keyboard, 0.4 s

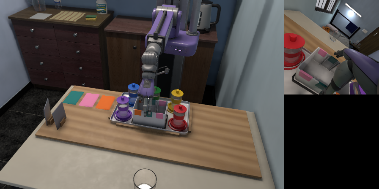R 57 713 859, 8 100 -4, -21 -2 -98, 93, tips 12 -15 120, 23 120 111, 4 123 117, -7 29 64, -17 31 57. Base. Camera 1662, 1 60 80, 100 -2 0

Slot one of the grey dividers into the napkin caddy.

> r30
